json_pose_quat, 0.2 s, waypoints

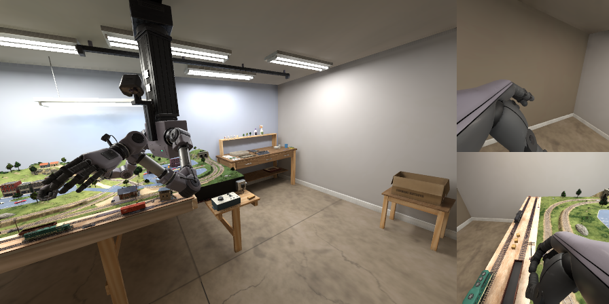R 629 -386 158, 23 50 -83, 83 -55 -10, 0, tips 15 40 108, 21 52 109, 5 44 68, -12 41 61, -27 39 55. L 568 432 427, 73 -22 -65, -51 -81 -30, 96, tips 15 12 123, 26 -105 124, 5 -106 125, -16 -106 122, -40 -102 103. Base. Camera 606 1055 566, -77 -61 -19, -61 79 -6
{"right": {"position": [0.629, -0.386, 0.158], "rotation": [0.179, -0.851, -0.438, -0.229], "gripper": 0.000, "thumb": [0.015, 0.040, 0.108], "index": [0.021, 0.052, 0.109], "middle": [0.005, 0.044, 0.068], "ring": [-0.012, 0.041, 0.061], "little": [-0.027, 0.039, 0.055]}, "left": {"position": [0.568, 0.432, 0.427], "rotation": [0.024, -0.855, 0.310, -0.416], "gripper": 0.096, "thumb": [0.015, 0.012, 0.123], "index": [0.026, -0.105, 0.124], "middle": [0.005, -0.106, 0.125], "ring": [-0.016, -0.106, 0.122], "little": [-0.040, -0.102, 0.103]}, "base": [0.000, 0.000, 0.000]}

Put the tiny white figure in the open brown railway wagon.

{"right": {"position": [0.628, -0.386, 0.157], "thumb": [0.016, 0.042, 0.107], "index": [0.021, 0.050, 0.108], "middle": [0.005, 0.044, 0.069], "ring": [-0.011, 0.040, 0.061]}, "left": {"position": [0.568, 0.432, 0.428], "rotation": [0.025, -0.855, 0.310, -0.416]}, "base": [0.010, -0.004, 0.002]}
